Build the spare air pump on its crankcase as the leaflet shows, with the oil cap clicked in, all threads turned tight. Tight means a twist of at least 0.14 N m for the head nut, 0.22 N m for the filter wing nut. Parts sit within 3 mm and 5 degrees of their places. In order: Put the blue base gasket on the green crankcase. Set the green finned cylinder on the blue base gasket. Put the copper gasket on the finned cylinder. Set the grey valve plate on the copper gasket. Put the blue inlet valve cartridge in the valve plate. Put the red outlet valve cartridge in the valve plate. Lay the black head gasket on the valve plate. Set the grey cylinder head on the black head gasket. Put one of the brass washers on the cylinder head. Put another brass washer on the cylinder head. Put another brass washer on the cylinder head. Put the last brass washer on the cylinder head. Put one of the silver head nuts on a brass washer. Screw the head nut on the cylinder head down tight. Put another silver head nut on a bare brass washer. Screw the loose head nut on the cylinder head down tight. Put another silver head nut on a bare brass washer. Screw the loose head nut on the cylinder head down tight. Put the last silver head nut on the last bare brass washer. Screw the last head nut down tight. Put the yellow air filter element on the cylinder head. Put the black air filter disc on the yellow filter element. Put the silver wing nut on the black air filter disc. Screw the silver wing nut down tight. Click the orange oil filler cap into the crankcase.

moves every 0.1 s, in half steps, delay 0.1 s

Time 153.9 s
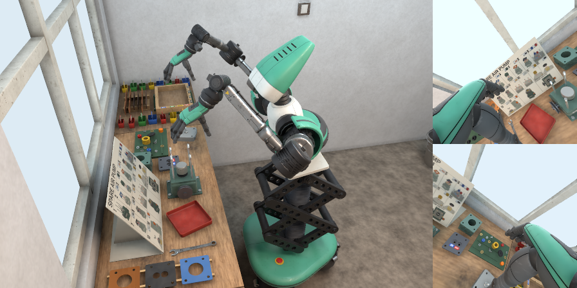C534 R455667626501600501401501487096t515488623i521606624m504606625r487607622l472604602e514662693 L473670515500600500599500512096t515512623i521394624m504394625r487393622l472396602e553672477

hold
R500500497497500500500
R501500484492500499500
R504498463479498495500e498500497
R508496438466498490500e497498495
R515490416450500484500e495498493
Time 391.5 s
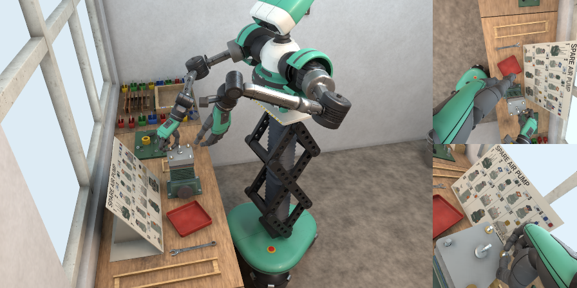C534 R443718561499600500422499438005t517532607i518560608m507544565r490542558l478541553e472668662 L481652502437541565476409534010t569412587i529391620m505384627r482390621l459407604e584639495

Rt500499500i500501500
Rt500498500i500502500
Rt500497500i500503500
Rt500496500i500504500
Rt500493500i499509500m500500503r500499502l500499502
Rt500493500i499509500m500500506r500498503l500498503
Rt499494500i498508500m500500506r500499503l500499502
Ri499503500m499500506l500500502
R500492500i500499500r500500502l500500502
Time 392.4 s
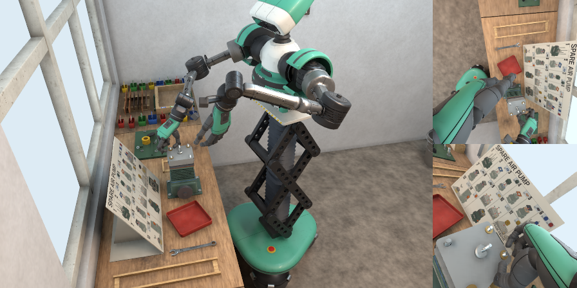C534 R443718561499600500422500438019t517523606i517570607m507544571r490541561l478540555e472668662 L481652502437541565476409534010t569412587i529391620m505384627r482390621l459407604e584639495

R501476502i500497500
R500462500t500502500m500500501r500500502l500500502
R500454500t501504500r500500502
R500462500r500500502l501500502
R500480500r500500502
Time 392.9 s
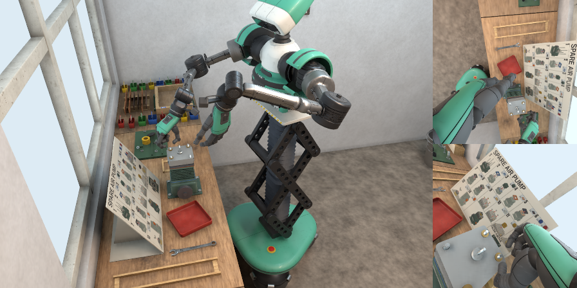C534 R444712561499600500422499438017t517524606i517568607m506544574r490541564l478540558e471666662 L481652502437541566476409534010t569412587i529391620m505384627r482390621l459407604e584639495

hold
Rl500499501
hold
R496498515500494500500
R489498537500484500500
R481500560500474500500e495490569
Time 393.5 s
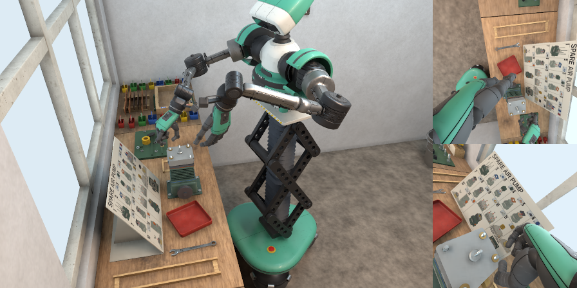C534 R443709563499600500424500435014t517526606i517568607m506544574r490541566l478539560e470665666 L481652502437541566476409534010t569412587i529391620m505384627r482390621l459407604e584639495

R475500576500468500500
R472498585499466498500
R473500587499464498500
R472500585500464500500
R473502584502464499500
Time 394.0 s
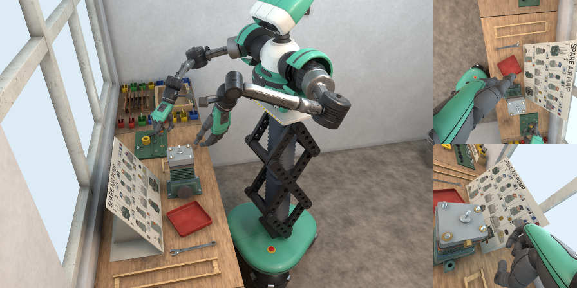C534 R437709582499600500444499417015t517526606i517568607m506544574r490541566l478539560e471663684 L481652502437541566476409534010t569412587i529391620m505384627r482390621l459407604e584639495

R472508583502462499500
R472520583500462500500
R474540582500466500500
R477560575500468500500
R480574565500470500500
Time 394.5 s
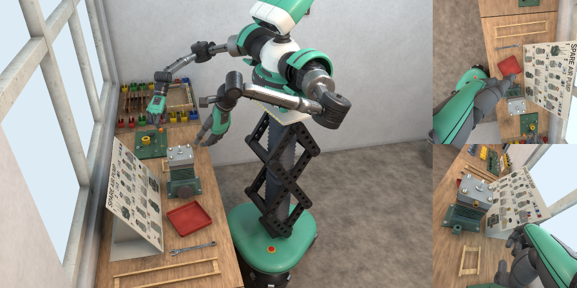C534 R429715606500600500476500403015t517526606i517568607m506544574r490541566l478539560e477664702 L481652502437541566476409534010t569412587i529391620m505384627r482390621l459407604e584639495

R481584560500474500500e510520508
R481588557502476499500
R483588556502476499500
R484586555500474500500
R484584555500476503500
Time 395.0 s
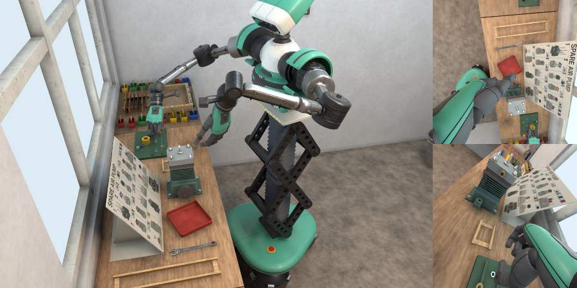C534 R424738622501600500500500400015t517526606i517568607m506544574r490541566l478539560e480671701 L481652502437541565476409534010t569412587i529391620m505384627r482390621l459407604e584639495

R486574546500480503500
R489558537500484500500
R492534523500490500500
R497514509
R501502502501498502500
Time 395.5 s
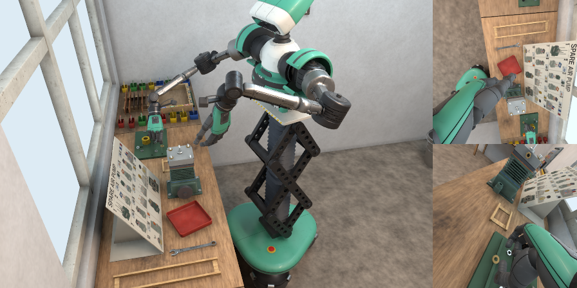C534 R421753632500600499514499401015t517526606i517568607m506544574r490541566l478539560e480676696 L481652502437541565476409534010t569412587i529391620m505384627r482390621l459407604e584639495

hold
R500498500
hold
hold
R499498498
hold
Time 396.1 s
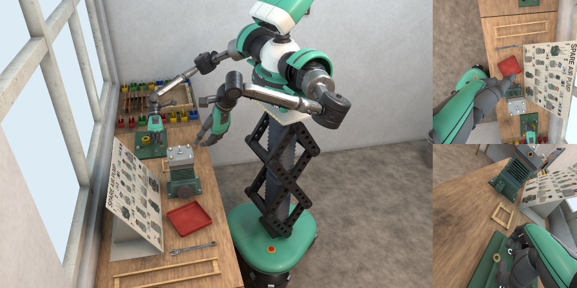C534 R421753631500600500515500401015t517526606i517568607m506544574r490541566l478539560e480676696 L481652502437541566476409534010t569412587i529391620m505384627r482390621l459407604e584639495

hold
hold
R500514500502500499500
R502530499
R502536499
R499530498
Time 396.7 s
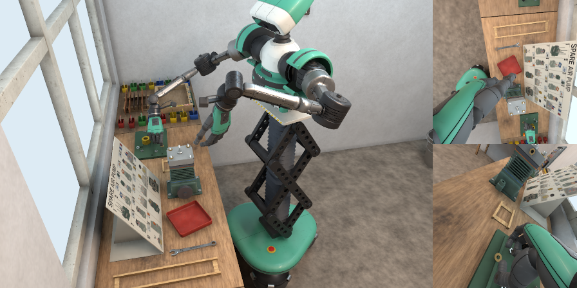C534 R421757631500600500515500401015t517526606i517568607m506544574r490541566l478539560e480678693 L481652502437541565476409534010t569412587i529391620m505384627r482390621l459407604e584639495

R500522500
R502516499
R501508502
hold
hold
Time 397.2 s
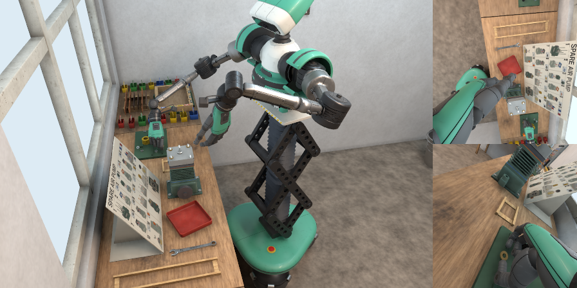C534 R421761631500600500515500401014t517526606i517568607m506544574r490541566l478539560e480680691 L481652502437541565476409534010t569412587i529391620m505384627r482390621l459407604e584639495

Rt500499501i500500501
Rt500502501i500498501
Rt500505501i500496501
Rt500505500i500495500
Ri501495500
Ri501495500
Rt500501500i501495500
